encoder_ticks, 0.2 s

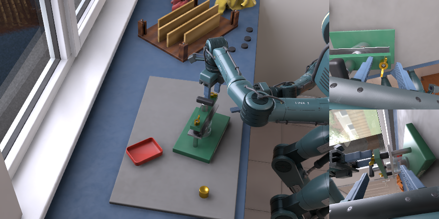R joints 4 19 -56 123 -52 -41 -31, 412 26 126, 91 42 0, 0 -1 -100, 74. L joints 93 18 -89 82 93 -92 37, 497 40 163, -1 -1 -100, -47 -88 1, 52. Torso joints 328. Base. Camera 429 1337 1305, 13 -71 -69, -98 -19 1
2089,2261,1416,3452,1458,1583,1697,74,3106,2248,1034,2980,3107,1002,2464,52,328,0,0,2048

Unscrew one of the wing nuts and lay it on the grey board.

2088,2261,1416,3452,1458,1583,1697,74,3112,2249,1039,2979,3111,995,2462,52,328,0,0,2048
